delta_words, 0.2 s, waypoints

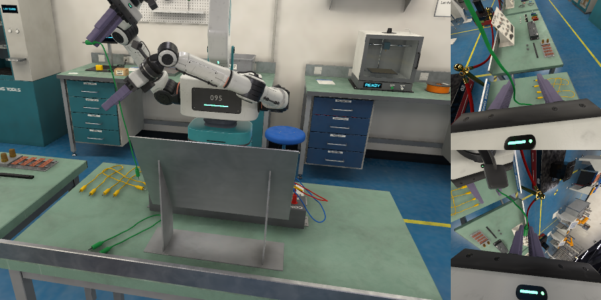R -400 138 1162, -60 70 -39, -35 -67 -66, 13. L -366 338 1165, -76 64 12, 16 0 99, 62. Base. Camera 725, 1 39 92, 100 -3 0

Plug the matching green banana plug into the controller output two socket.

R right 0 close 12 L right 3 down 7 away 16 tipaway 0 close 31 B500500500
